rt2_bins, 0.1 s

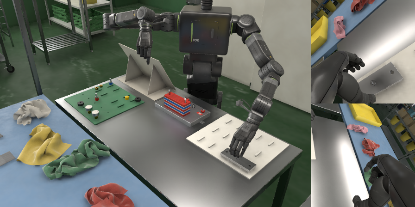R 398 -239 382, 0 0 -100, 98 17 0, 41, tips 15 8 118, 15 85 119, 7 44 74, -10 40 66, -22 39 59. L 633 234 84, 0 0 -100, -81 59 0, 70, tips 15 -4 125, 21 -90 126, 4 -89 126, -12 -90 122, -28 -92 108. Base. Camera 1723 125 968, -83 -21 -52, -23 97 -2

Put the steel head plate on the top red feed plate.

0 128 128 128 128 128 128 146 128 128 128 128 128 128 128 128 128 128 128 128 128 128 128 128 128 128 128 128 128 68 128 128 128 128 128 128 128 128 128 128 128 128 128 128 128 128 128 128
